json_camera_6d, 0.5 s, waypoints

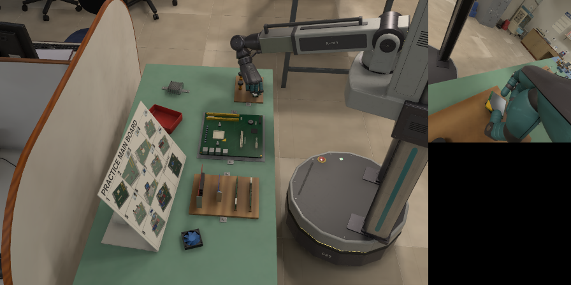R 182 -220 1920, 6 77 63, 42 56 -72, 12, tips 18 26 104, 18 70 105, 7 36 87, -9 31 79, -18 32 70. Base. Camera 1228, 0 -71 -71
{"arm": {"position": [0.182, -0.220, 1.920], "rotation": [0.908, -0.306, 0.287, 0.415, 0.558, -0.718], "gripper": 0.012, "thumb": [0.018, 0.026, 0.104], "index": [0.018, 0.070, 0.105], "middle": [0.007, 0.036, 0.087], "ring": [-0.009, 0.031, 0.079], "little": [-0.018, 0.032, 0.070]}, "base": [0.000, 0.000, 0.000]}

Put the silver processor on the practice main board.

{"arm": {"position": [0.183, -0.217, 1.924], "rotation": [0.908, -0.306, 0.287, 0.415, 0.558, -0.718], "gripper": 0.000, "thumb": [0.017, 0.030, 0.103], "index": [0.018, 0.065, 0.104], "middle": [0.007, 0.035, 0.085], "ring": [-0.009, 0.031, 0.076], "little": [-0.018, 0.032, 0.069]}, "base": [0.000, -0.001, 0.000]}
